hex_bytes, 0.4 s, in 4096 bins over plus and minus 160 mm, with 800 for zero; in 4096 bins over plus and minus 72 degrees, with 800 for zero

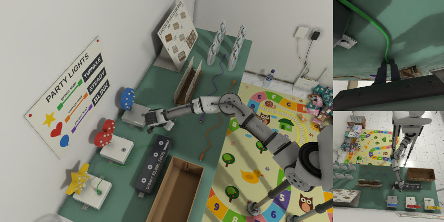R 35 1087 726, 45 77 45, -70 0 71, 12. Base. Camera 1105, 0 80 59, 100 0 0

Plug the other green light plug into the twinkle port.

6187E25947B89157C5FFF800800800
